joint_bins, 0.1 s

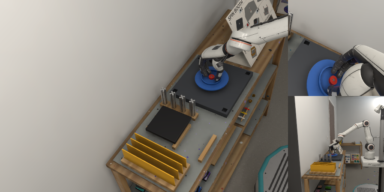R joints -10 5 116 -40 33 40, 625 69 87, -2 0 -100, 97 -24 -2, 34, tips 21 40 177, 33 96 178, 9 94 178, -14 57 93, -31 56 84. Torso joints 455. Base. Camera 158 1031 1159, 47 -48 -74, -81 -57 -15

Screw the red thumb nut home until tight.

132 127 130 152 120 96 53 128 127 128 128 129 127 128 128 128 128 127 127 128 128 128 128 128 128 128
